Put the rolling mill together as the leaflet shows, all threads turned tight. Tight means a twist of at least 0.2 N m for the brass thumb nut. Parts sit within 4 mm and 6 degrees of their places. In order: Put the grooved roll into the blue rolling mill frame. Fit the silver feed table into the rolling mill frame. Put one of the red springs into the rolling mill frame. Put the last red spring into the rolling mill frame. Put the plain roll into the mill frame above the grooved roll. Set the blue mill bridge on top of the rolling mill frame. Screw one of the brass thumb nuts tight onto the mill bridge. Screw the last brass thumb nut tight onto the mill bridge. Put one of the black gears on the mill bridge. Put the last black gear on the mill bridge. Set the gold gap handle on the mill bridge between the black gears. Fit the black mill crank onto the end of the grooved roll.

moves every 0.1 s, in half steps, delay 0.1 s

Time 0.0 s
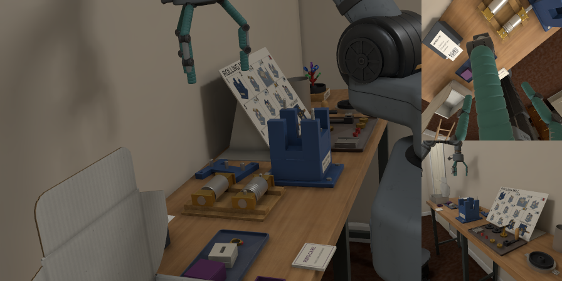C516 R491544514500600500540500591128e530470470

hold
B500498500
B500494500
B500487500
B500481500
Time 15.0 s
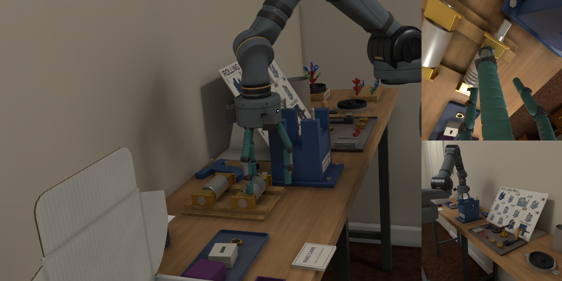C516 R515613546499600500563501578093e556500562

R503504499501502498490
R503504499501502498490
hold
R503502499
R503500499
R503496499
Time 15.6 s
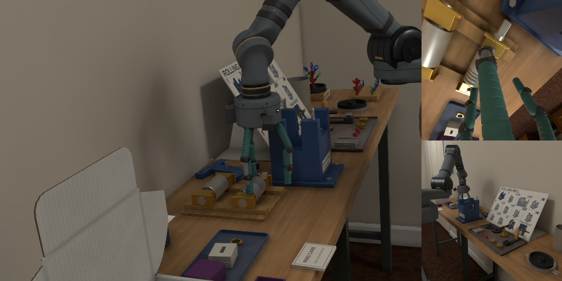C516 R515613546499600500563501578092e556500562

R502492501500500500500
R502488501
R500482500
R498480499
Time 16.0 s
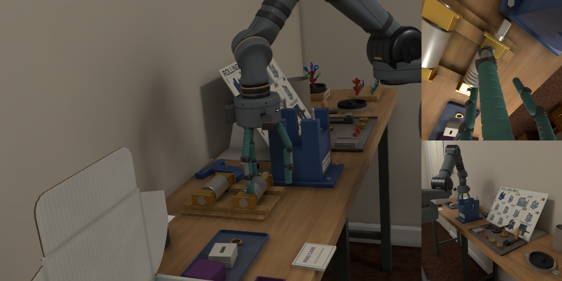C516 R516613546501600500563500577092e556500563

hold
hold
hold
R500474500
R500456500
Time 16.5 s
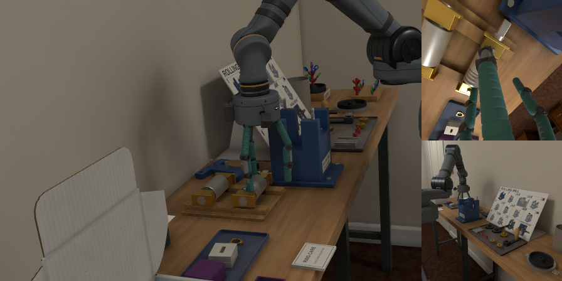C516 R515611546501600500563500578092e557499563

R500428500
R500414500
R498402499
R502394501
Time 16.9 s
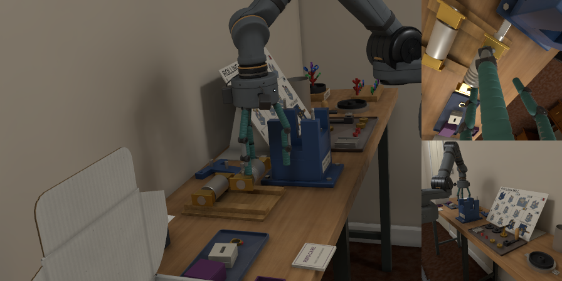C516 R515599546501600500563500577092e562494564

R506390506
R511390513
R526400527
R542412545501502503500
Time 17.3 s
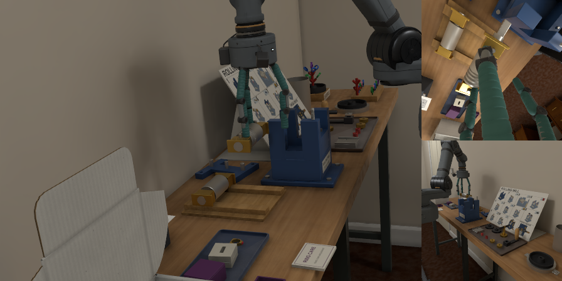C516 R517578547501600500563500578092e570488567

R559436560
R567460570
R572480574
R572490574502502501500
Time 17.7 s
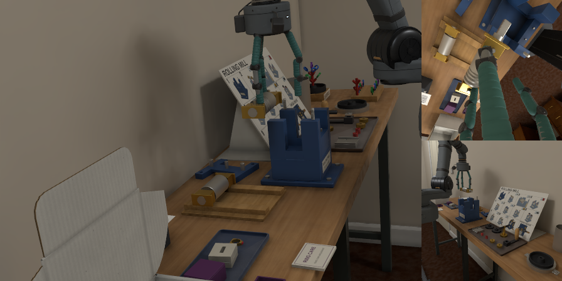C516 R528565559500600500564500577092e584482576

R574496573
R571498571
R557508560
R539520541
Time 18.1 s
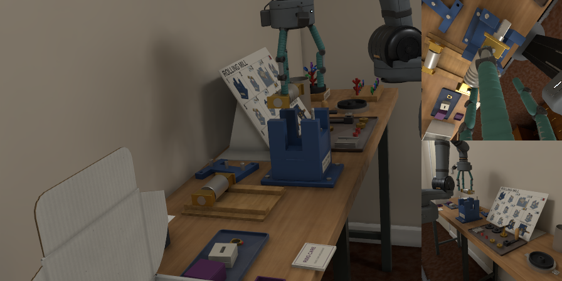C516 R544566575500600500564500577092e600480586

R521526520e518500517
R510522507
R504508502
hold
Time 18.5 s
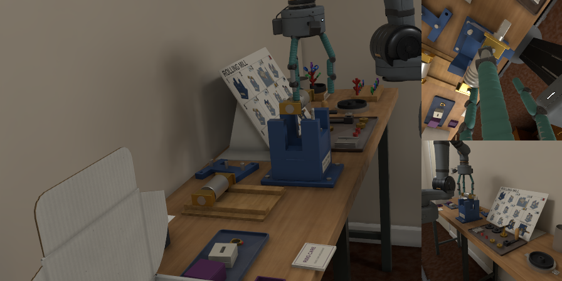C516 R549572581501600500564499577092e604480589

hold
R500490500502502505500
hold
hold
